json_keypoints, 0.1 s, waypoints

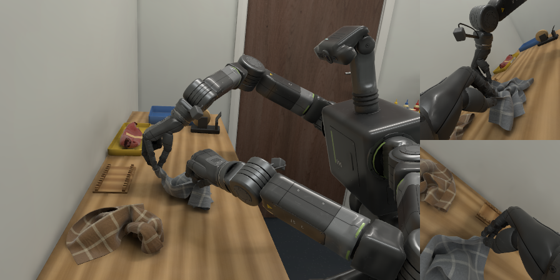R 680 12 868, 5 4 -100, 100 7 5, 0, tips 14 38 125, 26 50 126, 6 52 127, -10 43 56, -22 42 51. L 565 121 875, 25 -57 -78, -47 63 -62, 0, tips 14 -37 126, 24 -47 125, 5 -52 127, -10 -42 56, -22 -42 51. Base. Camera 625 873 1231, -10 -94 -32, -99 8 6
{"right": {"points": [673.8, 7.1, 987.9, 670.1, 11.0, 867.6, 690.0, 12.3, 868.7], "thumb": [14.0, 38.4, 124.9], "index": [25.7, 49.5, 125.5], "middle": [6.0, 51.5, 126.8], "ring": [-10.0, 43.0, 55.7], "little": [-21.9, 41.9, 50.6]}, "left": {"points": [534.9, 189.8, 968.9, 560.4, 127.4, 869.1, 569.9, 114.8, 881.4], "thumb": [13.9, -37.2, 125.7], "index": [23.7, -47.3, 124.6], "middle": [4.6, -52.1, 127.1], "ring": [-10.4, -42.5, 56.0], "little": [-21.9, -41.5, 50.8]}, "base": [0.0, 0.0, 0.000]}

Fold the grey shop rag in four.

{"right": {"points": [671.8, -3.0, 1006.3, 664.7, -1.6, 886.1, 684.7, -0.1, 886.6], "thumb": [17.3, 58.2, 117.9], "index": [21.1, 39.1, 121.3], "middle": [4.9, 40.9, 121.1], "ring": [-10.1, 43.3, 55.6], "little": [-21.5, 41.9, 50.5]}, "left": {"points": [536.9, 185.3, 991.3, 564.6, 130.3, 887.9, 575.6, 118.1, 899.3], "thumb": [17.1, -60.3, 117.1], "index": [21.2, -39.2, 121.7], "middle": [4.9, -39.7, 120.7], "ring": [-10.6, -42.8, 55.9], "little": [-21.4, -41.3, 51.0]}, "base": [-0.1, -0.6, 0.000]}
